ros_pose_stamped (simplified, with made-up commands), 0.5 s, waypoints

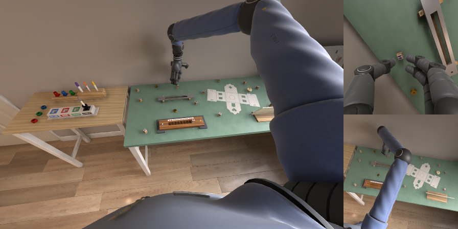R 955 -165 860, -5 1 -100, -82 57 5, 24, tips 0 -24 177, 15 22 178, -15 22 178. Base. Camera 133 -15 1483, 62 -8 -78, -14 -99 0
pose: {position: {x: 0.9552, y: -0.1652, z: 0.8599}, orientation: {x: 0.466, y: -0.884, z: -0.018, w: 0.021}}
gripper: {position: 0.0241}
thumb: {thumb_x: 0.0000, thumb_y: -0.0243, thumb_z: 0.1769}
index: {index_x: 0.0152, index_y: 0.0222, index_z: 0.1781}
middle: {middle_x: -0.0152, middle_y: 0.0225, middle_z: 0.1777}
base: {forward: 0.0000, left: 0.0000, turn_left: 0.000}

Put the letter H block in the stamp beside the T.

pose: {position: {x: 0.9576, y: -0.1645, z: 0.8276}, orientation: {x: 0.475, y: -0.879, z: -0.014, w: 0.019}}
gripper: {position: 0.0238}
thumb: {thumb_x: 0.0000, thumb_y: -0.0247, thumb_z: 0.1767}
index: {index_x: 0.0152, index_y: 0.0221, index_z: 0.1782}
middle: {middle_x: -0.0152, middle_y: 0.0226, middle_z: 0.1777}
base: {forward: 0.0000, left: 0.0001, turn_left: 0.000}
